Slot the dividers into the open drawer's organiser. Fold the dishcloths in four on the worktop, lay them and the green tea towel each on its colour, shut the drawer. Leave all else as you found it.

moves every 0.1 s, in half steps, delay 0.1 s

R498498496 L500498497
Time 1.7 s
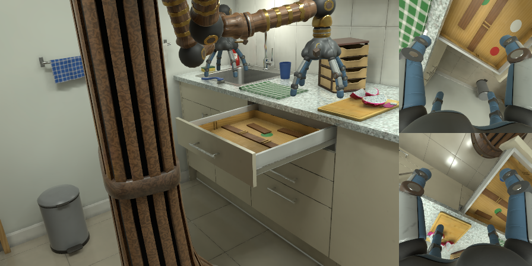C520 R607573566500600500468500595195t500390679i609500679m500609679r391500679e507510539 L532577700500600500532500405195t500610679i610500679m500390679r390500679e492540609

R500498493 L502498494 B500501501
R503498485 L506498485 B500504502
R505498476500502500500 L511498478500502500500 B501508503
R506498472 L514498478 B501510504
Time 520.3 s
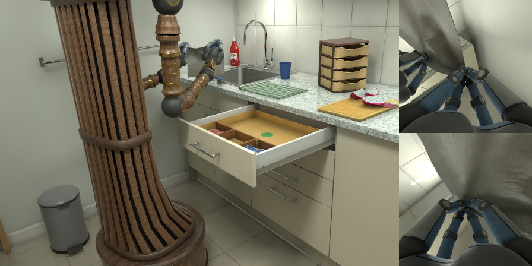C520 R531551781530451582436426479000t500488680i513499681m501508682r490501682e466599630 L483551776546455577434540563000t500508681i510501684m498490684r491500684e360590672

Ri451501459 B505484418
B504484420
R498498496 B504485422
B504485424
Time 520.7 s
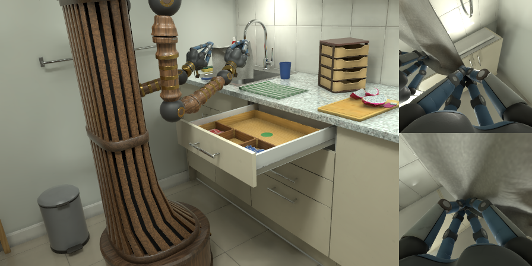C520 R566551745549451572433426496000t500488680i513499682m501508682r490501682e465599614 L518551752563455563451540578000t500508681i510501684m498490684r490500684e373590682

B504486427
B504487431
B504488437
B504489443
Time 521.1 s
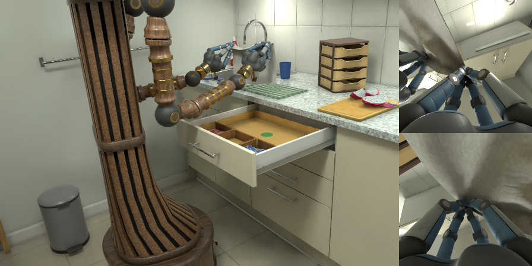C520 R590551700565451558434426512000t500488680i514499682m501508682r490501682e459599598 L546551720577455545472540587000t500509681i510501684m498490684r490500684e389590688

B503491449
B503492456
B502493465
B502495473
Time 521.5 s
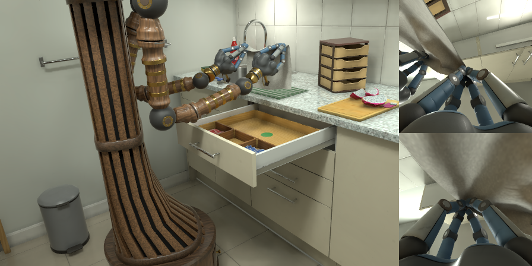C520 R598551675572451548436426521000t500488680i514499682m502508682r490501682e456599592 L557551700582455535484540590000t500509681i510501684m498490684r490500684e396590689

B501496481
B501498489
hold
hold
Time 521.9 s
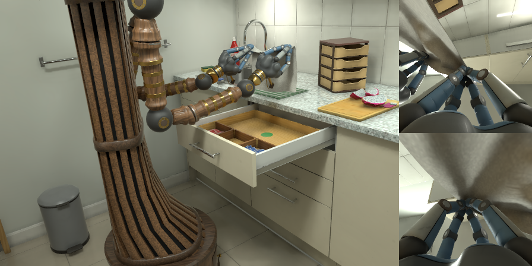C520 R601551663575451544437426525000t500488680i514499682m502508682r490501682e454599589 L562551690584455530489540591000t500509681i510501684m498490684r490500684e400590689

hold
hold
hold
hold
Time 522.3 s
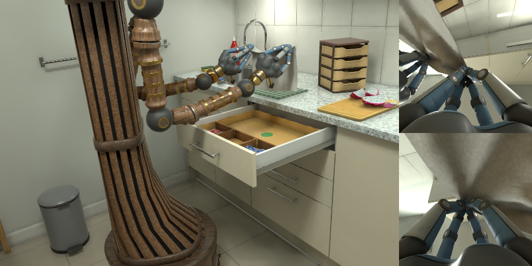C520 R601551663575451544437426525000t500488680i514499682m502508682r490501682e454599589 L562551690584455529490540591000t500509681i510501684m498490684r490500684e400590690

hold
hold
hold
hold
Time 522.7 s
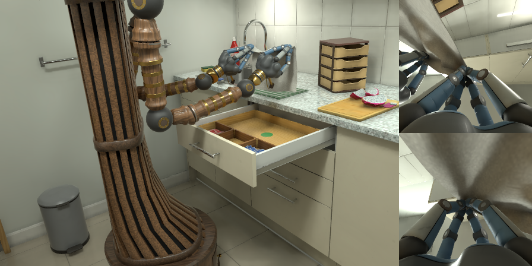C520 R601551663575451544437426525000t500488680i514499682m502508682r490501682e454599589 L562551690584455529490540591000t500509681i510501684m498490684r490500684e400590690

hold
hold
hold
hold
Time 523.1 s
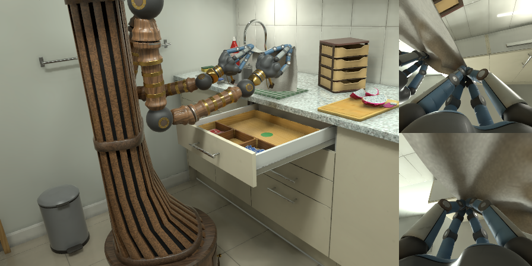C520 R601551663575451544437426525000t500488680i514499682m502508682r490501682e454599589 L562551690584455529490540591000t500509681i510501684m498490684r490500684e400590690

hold
hold
hold
hold
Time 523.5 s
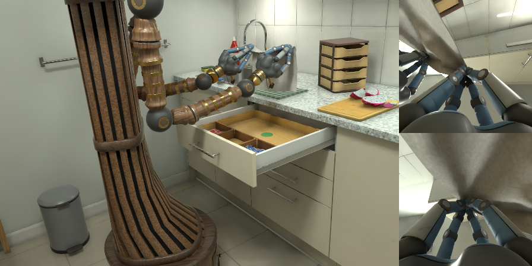C520 R601551663575451544437426525000t500488680i514499682m502508682r490501682e454599589 L562551690584455529490540591000t500509681i510501684m498490684r490500684e400590690

hold
R498498499498502499500 L497498500498502499500
L500498500
R497498498496504499500 L502498501496506499500
R496498495491508498500 L506500502493510500500
R496498492490510497500 L509500502490514497500
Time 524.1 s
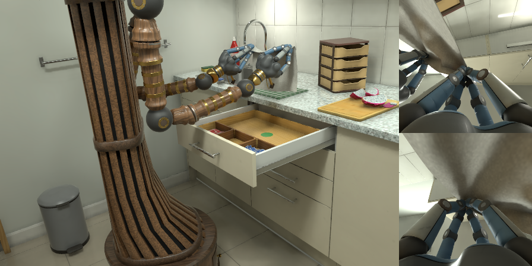C520 R601551663576451543438427528000t500488680i514499682m501508682r490501682e454599589 L562550690585455528492542590000t500509681i510501684m498490684r490500684e400590690

R497498488487512498500 L512498504488516496500
R494498481485514497500 L516498502485518497500
R492498474485516497500 L522498501482520497500
R491498471484516498500 L526498499482522497500
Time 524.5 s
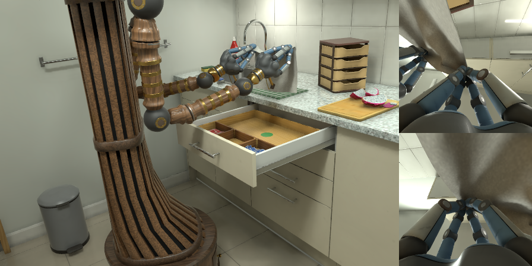C520 R601551660579454541439431540000t500489680i514499682m502508682r490501682e450598590 L565551691587456522503550586000t500509681i510501684m498490684r490500684e402591694

R491498468482516497500 L527500500484522498500
R489496465484516495500 L530500500484522498500
R487498461485516497500 L531498498487522498500
R484498451489514502500 L536500494496522502500
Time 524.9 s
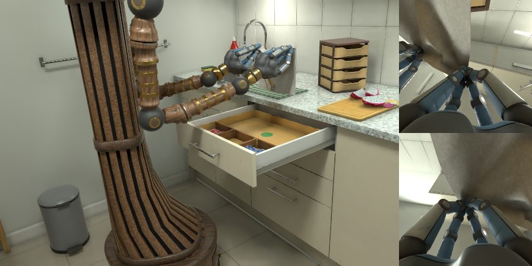C520 R599551653583458537444439556000t500489680i514499682m502508682r490502682e444598591 L572551690589456513518561577000t500509681i510501684m498490684r490501684e408594700

R480498446492510504500 L542498494505522506500
R482498457498508506500 L540498492507520508500
R487498471501506508500 L536498492508518506500
R491498478501506508500 L533500492506516505500
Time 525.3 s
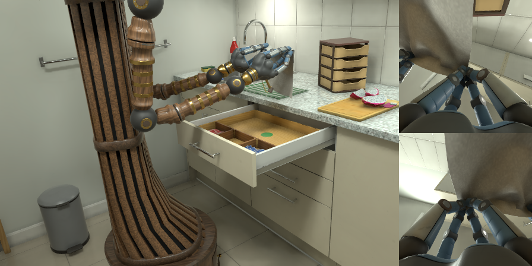C520 R596551643587462532450441564000t500489679i514499682m502508682r490502682e437597589 L581551688591459499529561574000t500509681i510501684m498490684r490501684e415596706

R494498488501506508500 L528500496505514506500
R496498495502506511500 L520500500506514509500
R497496498501506513500 L518498503506512509500
R496496499499506514500 L520496503503512512500
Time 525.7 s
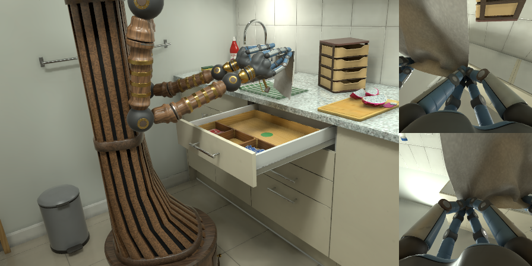C520 R595551640591469528458437565000t500489679i514499682m502508682r490502682e435597588 L588551687592464486534559573000t500509681i510501684m498490684r490501684e422596715

R497498500500508520500 L522496507501512518500
R498498503501510523500e512502497 L521496508499510524500
R498496503499510522500 L521496508500510527500
R498496503499510522500 L521496508501510526500
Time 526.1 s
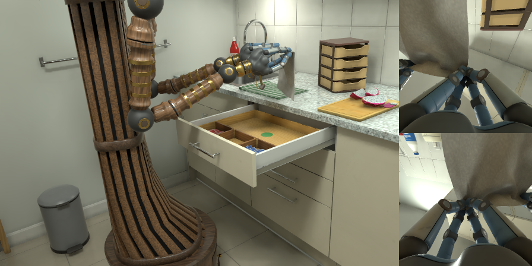C520 R595552641596484522473431568000t500489679i514499682m502508682r490502682e437597587 L594551689595479477531564571000t500508681i510501684m498490684r490501684e429597716

R498496506501510523500 L518496509501510526500
R497496508501510523500 L517496510500510527500
R498496509499510522500 L517496510500510527500
R499496512500510520500t500532477 L514494508499508524500
